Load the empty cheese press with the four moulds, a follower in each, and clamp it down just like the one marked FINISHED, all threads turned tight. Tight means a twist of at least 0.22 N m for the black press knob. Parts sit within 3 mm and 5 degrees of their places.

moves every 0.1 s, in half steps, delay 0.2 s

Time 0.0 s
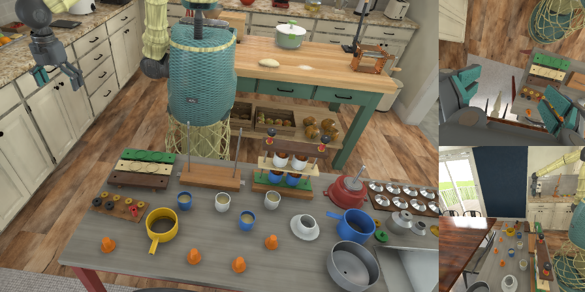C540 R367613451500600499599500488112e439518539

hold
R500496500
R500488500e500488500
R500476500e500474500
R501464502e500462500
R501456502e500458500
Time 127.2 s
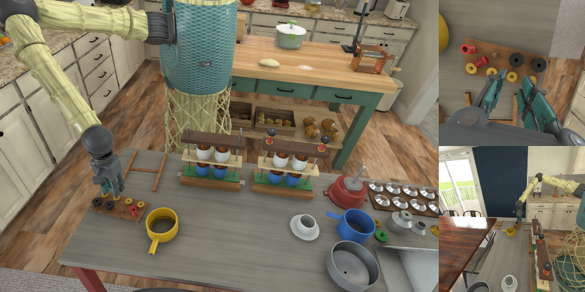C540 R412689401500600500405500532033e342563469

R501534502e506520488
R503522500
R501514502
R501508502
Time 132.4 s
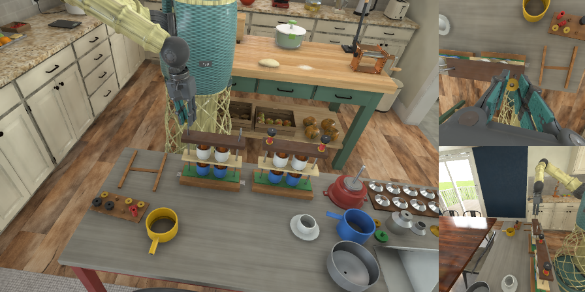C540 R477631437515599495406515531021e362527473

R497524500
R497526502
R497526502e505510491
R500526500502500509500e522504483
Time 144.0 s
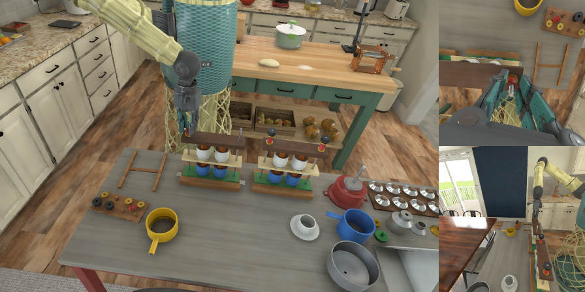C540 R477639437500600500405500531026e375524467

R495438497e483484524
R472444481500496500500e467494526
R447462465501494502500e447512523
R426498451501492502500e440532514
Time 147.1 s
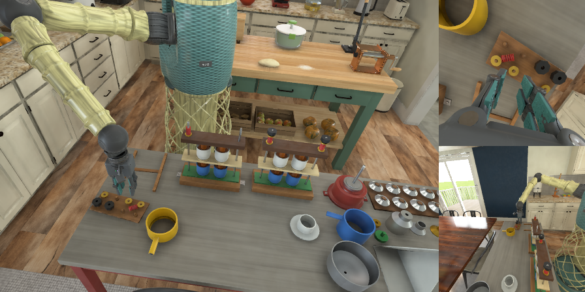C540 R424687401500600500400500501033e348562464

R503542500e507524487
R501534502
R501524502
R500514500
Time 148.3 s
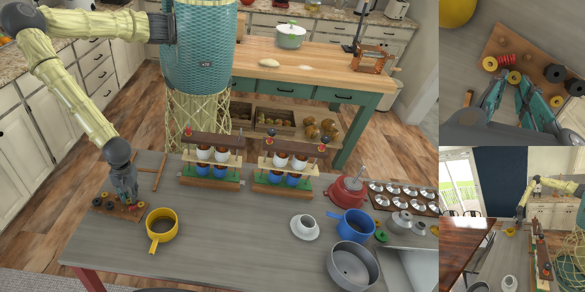C540 R424698401500600500400500501023e350567461

hold
R500484500
R501464502
R509434511e486470521
R518412524e479462529
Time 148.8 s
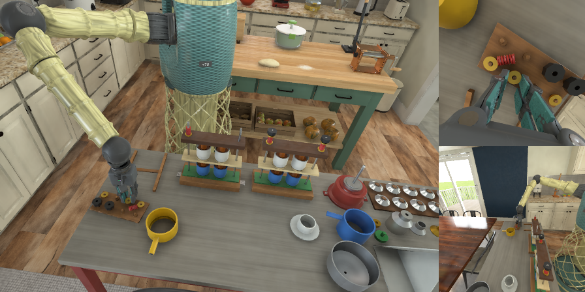C540 R424695401500600500400500501023e349565462

R532398541e483452531
R543398555e492446529
R552404566e495450527
R557410572e500452523
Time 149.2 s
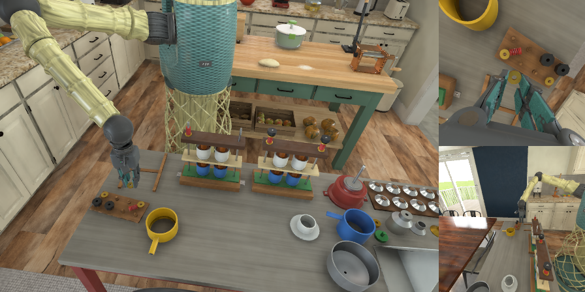C540 R430675409501600499400501501023e346556469

R558416577e506450521
R562420579e511452517
R563422580e515454513
R566424581e523450510
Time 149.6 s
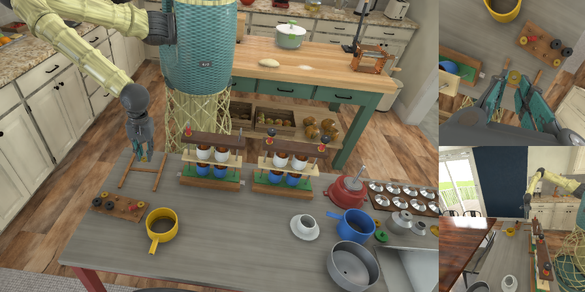C540 R442657425500600499400500501023e346545474

R570426580e531448507
R575428576e540448502
R581430564e552446498
R585434550e562446492
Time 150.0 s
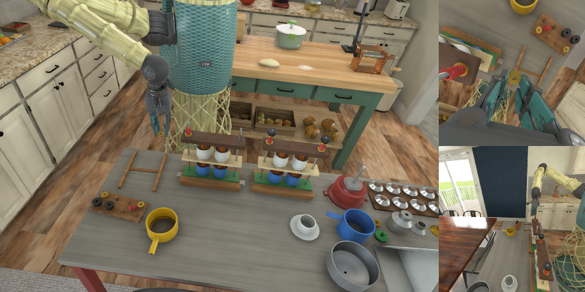C540 R457641441500600499400500501023e352534475

R582446527e565456485
R572458507e559468482
R550474496e543482484
R529486492e527492489
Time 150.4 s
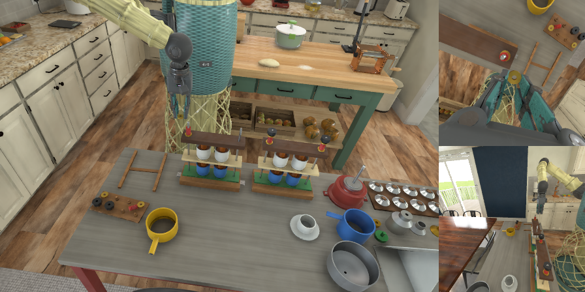C540 R473629448500600500400500501023e366524473

R515494496e511498494
R506498498
hold
hold
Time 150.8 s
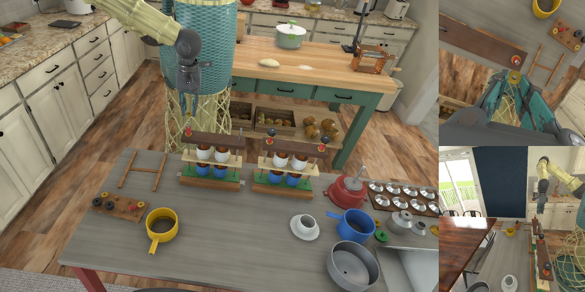C540 R477627447500600500400500501023e369523471

hold
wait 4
R500500490
R501502479
R501508472499500498500
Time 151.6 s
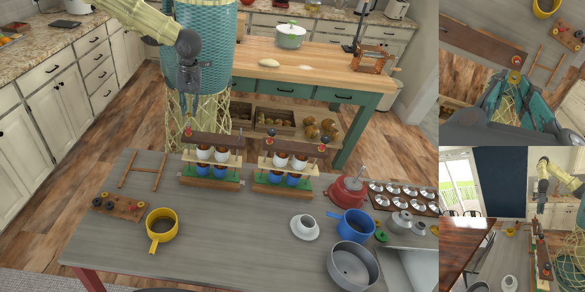C540 R477627447500600500400500501023e369523471

R501512472
R499514483
R500514497
R501514502
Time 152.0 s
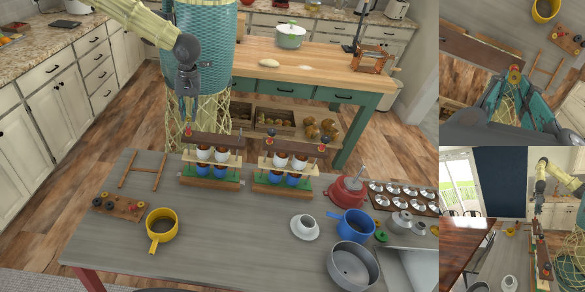C540 R477629441501600500400501501023e370525470

R501514502
R501518502
R501522502
R500520500e503514490
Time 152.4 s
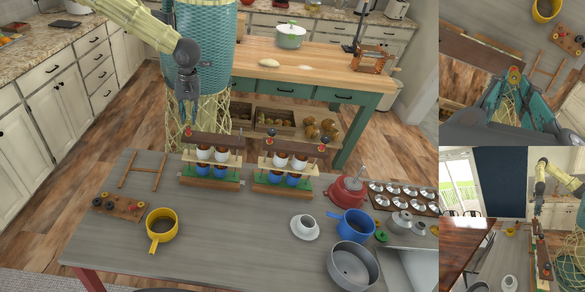C540 R477633441501600500400501501023e371525468

R500516500500500500510
R500510500
hold
hold
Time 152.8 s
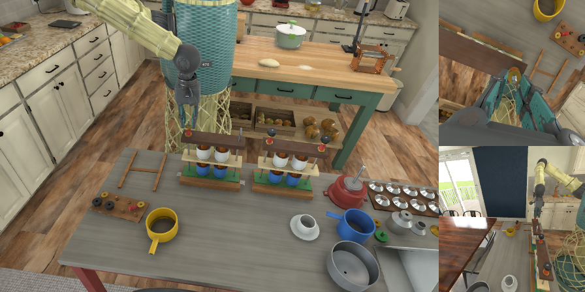C540 R477636441501600500400501501034e371527467

hold
hold
R500486500
R500470500
R497450500
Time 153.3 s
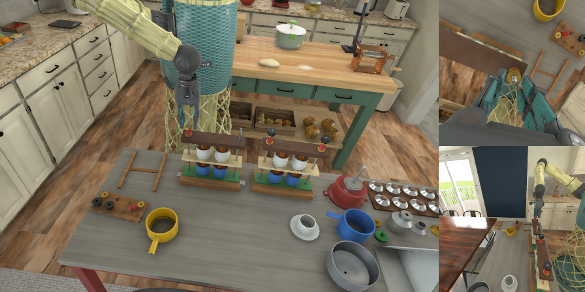C540 R477636441501600500400501501033e371527467

R488442494500502500500
R456450479e451502531
R422470462501502502500e427522534
R402502452501504502500e422538530
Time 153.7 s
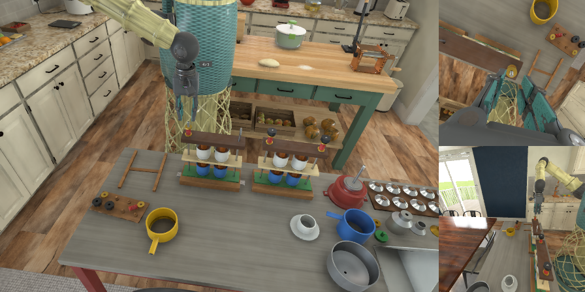C540 R473625439501600499400501501033e365525473

R398528450500506500500e427544527
R405548453498506501500e435548521
R410560456500504503500e444550516
R414570458500504503500e449552512
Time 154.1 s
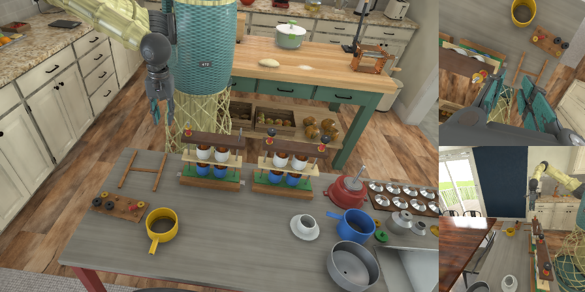C540 R452629429501600500400501505033e349534479

R415574460498506501500
R418578460498506501500
R422580462498506501500
R423582464500506503500e468550505
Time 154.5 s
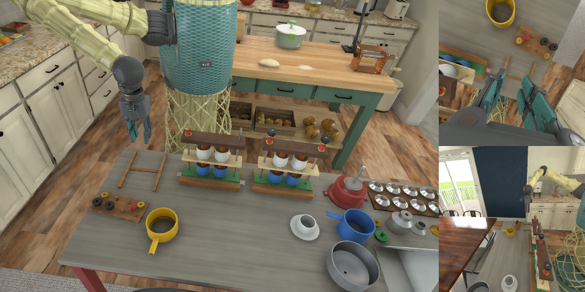C540 R433644420501600500400501509033e339545481

R423584464498506501500e472550504
R426586464500506500500e476550501
R427586465498504501500e482546499
R431586467498504501500e486540498
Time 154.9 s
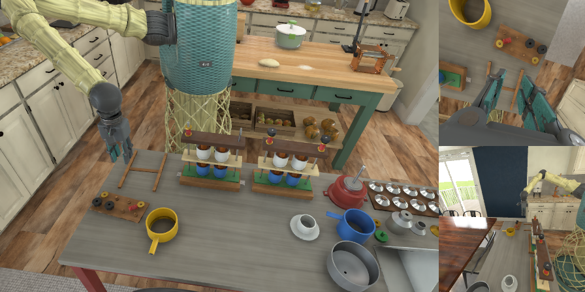C540 R417662412501600501401501513033e332556482

R438582470498504501500e491538495
R449570474e495534491
R462558481498502501500e498524491
R477538490e499514496
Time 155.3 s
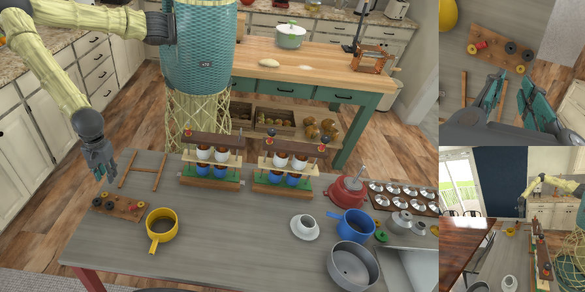C540 R403679405501600501401500515033e330564481

R490522497
R499508498
hold
hold
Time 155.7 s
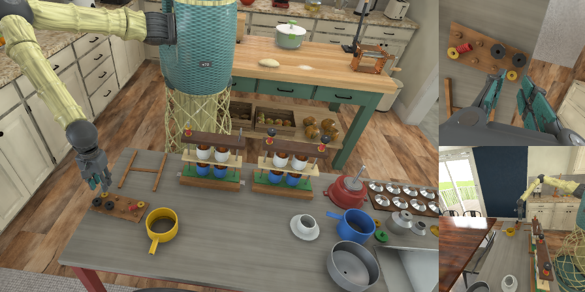C540 R400686404500600500401500516033e330566480

R501500502
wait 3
R500508500
R501520502
R501534502
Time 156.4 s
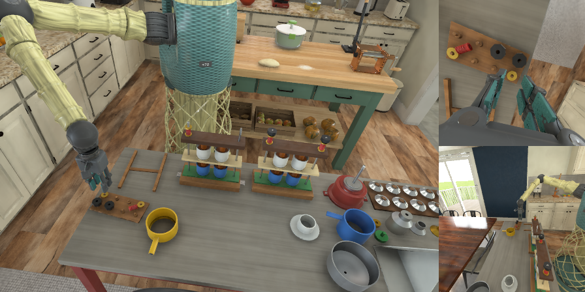C540 R400686404500600500401500516033e331566480

R501544502
R501542502e507516487
R501534502e504516489
R501522502
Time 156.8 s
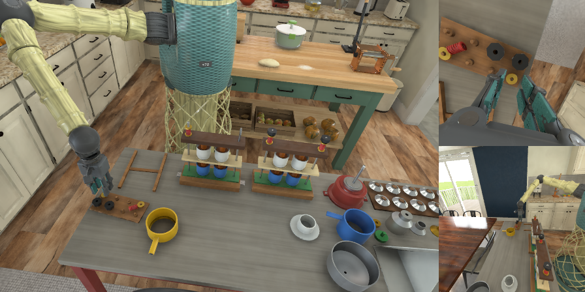C540 R400692404500600500401500516033e332568477

R503514500
hold
R500500500
R498500501500500500482
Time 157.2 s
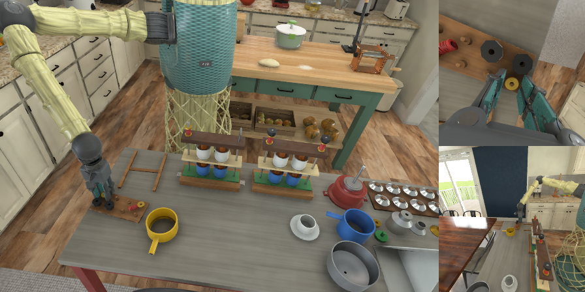C540 R400698404500600500401500516033e333570475

hold
hold
R503498500
hold
